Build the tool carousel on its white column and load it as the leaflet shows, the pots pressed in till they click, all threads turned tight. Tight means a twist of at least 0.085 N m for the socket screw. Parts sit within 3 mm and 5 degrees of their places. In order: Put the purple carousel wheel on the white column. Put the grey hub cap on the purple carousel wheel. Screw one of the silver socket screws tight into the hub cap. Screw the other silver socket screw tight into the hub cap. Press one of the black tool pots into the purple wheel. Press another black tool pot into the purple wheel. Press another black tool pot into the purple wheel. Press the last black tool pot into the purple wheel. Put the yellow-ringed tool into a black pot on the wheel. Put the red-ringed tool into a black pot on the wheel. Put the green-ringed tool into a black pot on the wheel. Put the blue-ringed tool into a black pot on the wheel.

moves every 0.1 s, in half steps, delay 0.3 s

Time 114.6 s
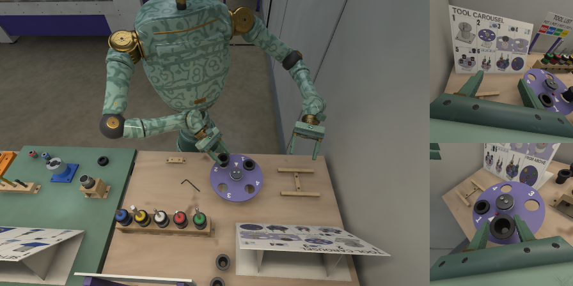C554 R508705379562563453439500420052e408650381 L581690372471541413405500532075e588661491

R498528502e505508505
R500526502
R500522502
R498526502
R500526502
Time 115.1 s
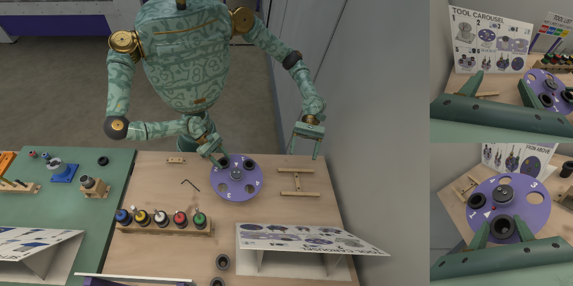C554 R508714379562563453439500420052e409654383 L581690372471541413405500532075e588661491

R500524502
R500512502
R500502502
R500500502
R500498502
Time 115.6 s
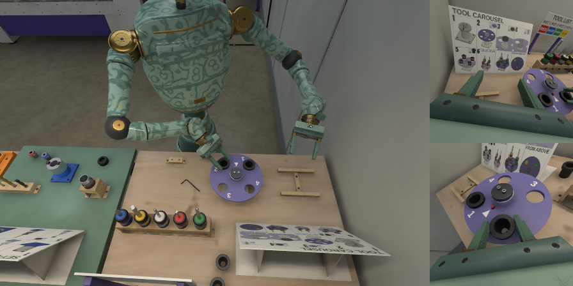C554 R508715379563561451439499421052e409655384 L581690372471541413405500532075e588661491

hold
hold
hold
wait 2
R500496502
hold
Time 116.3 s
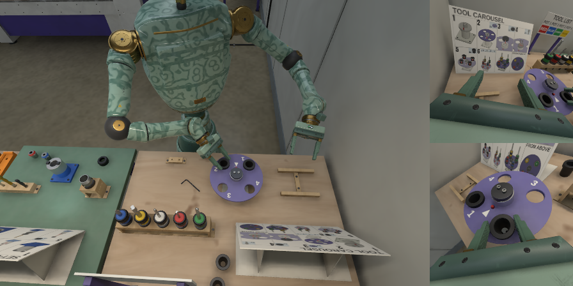C554 R508715379561563452439499421052e409654383 L582690372471541413405500532075e588661491

hold
R500496502502500498518
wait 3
R495494503 L490498500500502500500
R488482508498500502500 L473496500500504500500
R472464508500504502500 L449494499500508500500
